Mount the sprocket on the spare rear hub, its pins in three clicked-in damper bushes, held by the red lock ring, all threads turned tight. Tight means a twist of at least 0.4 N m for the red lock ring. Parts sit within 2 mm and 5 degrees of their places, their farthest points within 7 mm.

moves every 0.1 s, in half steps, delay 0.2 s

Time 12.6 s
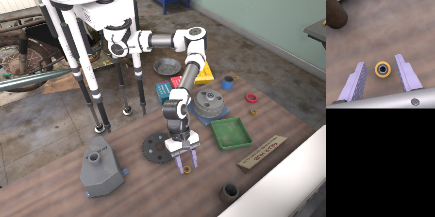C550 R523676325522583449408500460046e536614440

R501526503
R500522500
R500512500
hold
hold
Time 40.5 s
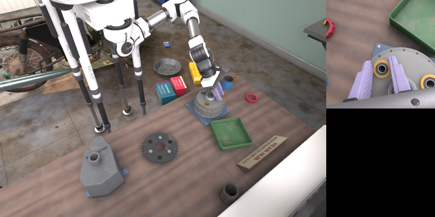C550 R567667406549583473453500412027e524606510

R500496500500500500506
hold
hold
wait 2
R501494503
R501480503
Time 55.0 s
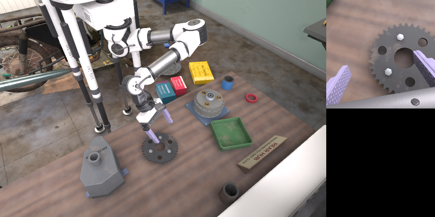C550 R497671356546584473449500414100e534608438

R483522483
R494516493
R498506499500500500500
hold
hold
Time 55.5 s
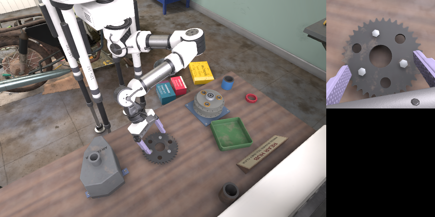C550 R494675353546585473449500414100e532610430

R502500501
hold
hold
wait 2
R500510500
R500518500
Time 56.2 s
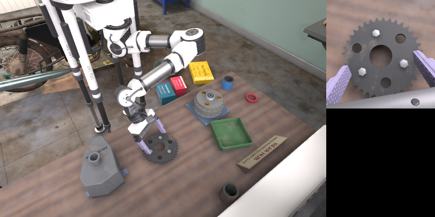C550 R494675353545585472449500414100e532610431

R500520500502502501500
R500516500
R500510500500500500500
R500504500
hold
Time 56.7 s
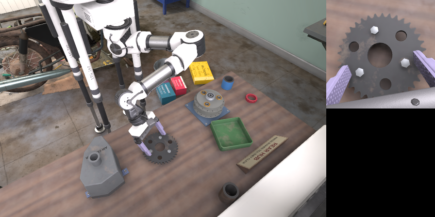C550 R494679353545585473448500414100e532612430

R500502500500500500476
hold
hold
hold
hold
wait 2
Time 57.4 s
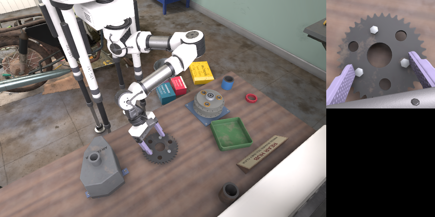C550 R494679353545585473448500415087e532612430

hold
R502488501
R505474504
R519452516498494499500
R537440536499488497500
R554432553499482497500
R565436564498480499500
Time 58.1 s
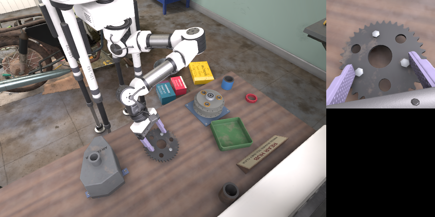C550 R498672357546585475452500412087e533608436

R572440569499478497500
R573444567501478498500
R573444567501476498500
R572446569499476497500
R573452571499478497500
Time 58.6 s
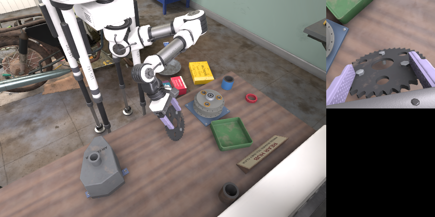C550 R519656376550585486472500404087e536602459

R577460573499476497500
R579472574500476500500
R578484575500476500500
R580498581503474499500
R587518585509472493500
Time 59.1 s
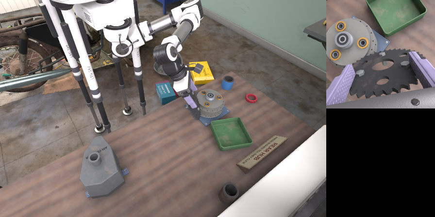C550 R535648391550586491490496401080e534601483

R558532555507482494500
R525524525
hold
R500500500503500499500
hold
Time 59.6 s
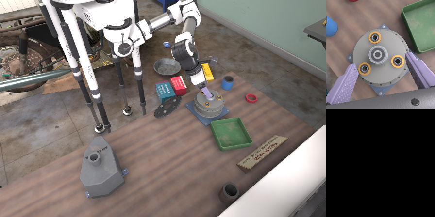C550 R549653404553585502504499400076e531603493

R500500500500500500500
hold
hold
hold
hold
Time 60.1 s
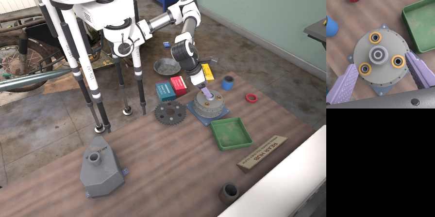C550 R549653404553585502504500400076e531603493

R492502499499498504524
R480506496500494506500
R462516492499486513500
R449524489499480519500
R437532486497476525500
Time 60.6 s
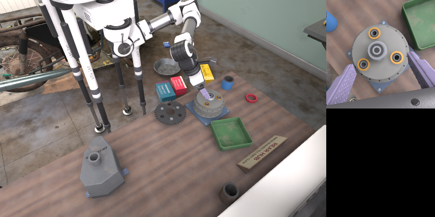C550 R545654404549587504509499400098e532603490

R431534484494476526500
R427536484494474526500e506498472
R425536484492474525500e503490475
R426534482490474526500e506508479
R428534481490474526500
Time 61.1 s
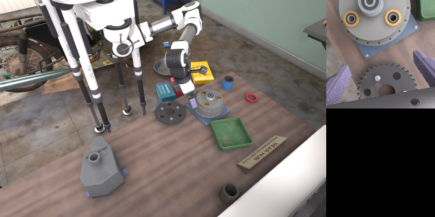C550 R526663400527596509532500405100e535605482

R430536481491474524500
R434534483489476523500
R444532484488480519500
R458530488490484513500
R473526492495490509500
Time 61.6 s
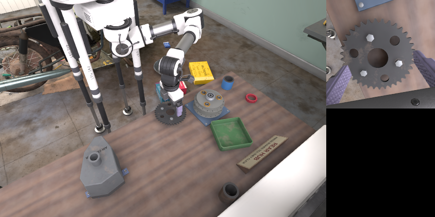C550 R507673395503600502554500416100e538613478

R487520495
R496510499499500502500
hold
R502500501
hold
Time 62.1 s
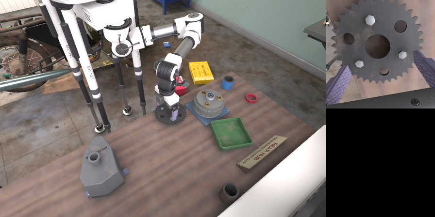C550 R504677394500600500556500417100e539616478

R500502500
R500510500
R502518501
R502520501
R500518500
hold
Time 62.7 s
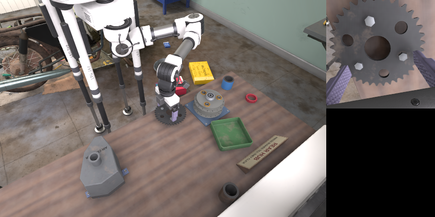C550 R505679394500600500556500417100e539617478

hold
R501502498498500499474
hold
hold
hold
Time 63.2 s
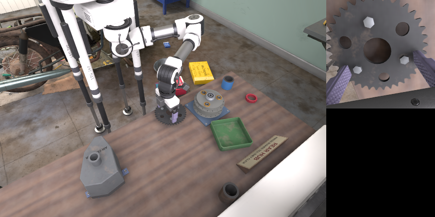C550 R505681394500600500556500417095e539618478

hold
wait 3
R500492500
R500482500
R500472500
R502470501
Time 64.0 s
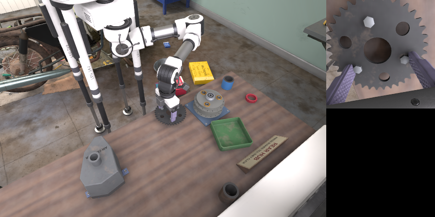C550 R505679394500600499556500417087e539617478

R502476501
R500486500e501500498
hold
R500494500
R500492500
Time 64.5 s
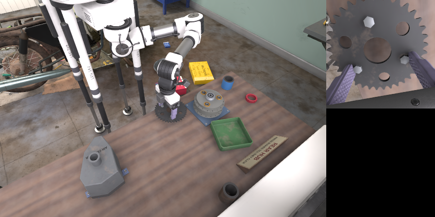C550 R505676394500600499556499417087e539616478

R500482500
R502468501
R511446504501504498500
R525428508503510499500
R544416513503514499500
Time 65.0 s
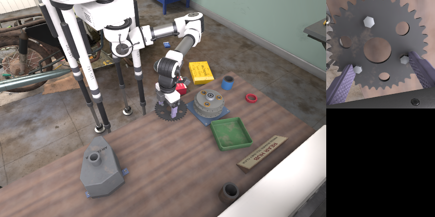C550 R506670394500600499555500417087e538614479

R558416516501520498500
R573428522501526498500
R585444525501530498500e488488536
R595466526500532500500e485484537
R599484528501532498500e490496531
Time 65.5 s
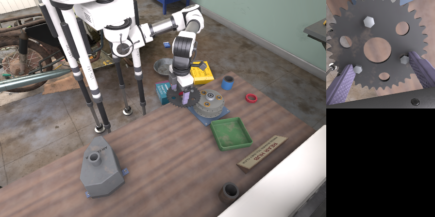C550 R525651399500600500534500406087e535609487

R597498527501532498500e495508524
R589506524501532498500e492494520
R568518518501524498500e492490514
R542528512501514496500e498506510
R521526506e502514507
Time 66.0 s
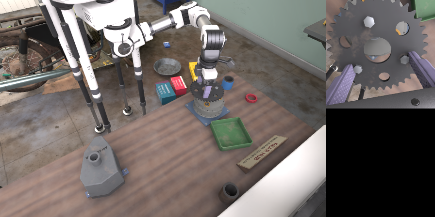C550 R547654405499600500508500400087e533608493

R506518500499502497500e500508504
R500506500e499502502
Re500500500
hold
hold
